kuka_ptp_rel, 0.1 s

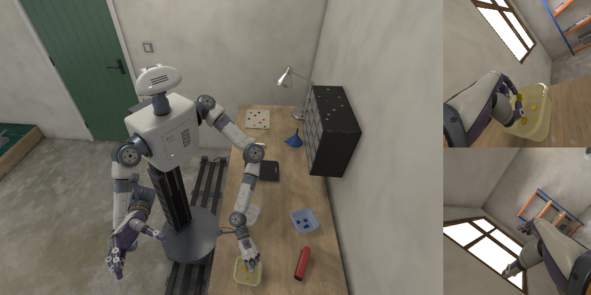R joints 31 34 4 136 -21 -79 116, 523 -417 616, 99 -4 16, -6 -98 16, 96, tips 15 -12 123, 21 106 124, 4 106 125, -13 107 122, -28 104 102. L joints 62 7 -111 67 -28 -37 116, 634 -108 58, 47 -28 -84, -72 43 -54, 6, tips 17 -31 107, 18 -61 108, 7 -44 65, -10 -42 58, -22 -41 53. Torso joints 804. Base. Camera 857 -452 1188, -52 51 -68, 73 68 -5

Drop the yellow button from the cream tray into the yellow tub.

L: PTP_REL {A1 -0.23, A2 -0.11, A3 0.06, A4 -0.27, A5 -0.29, A6 0.05, A7 0.14}
L: GRIP(3.0)
L: SET_thumb({thumb_x -1.0, thumb_y 2.0, thumb_z 0.0})
L: SET_index({index_x -1.0, index_y -3.0, index_z 1.0})
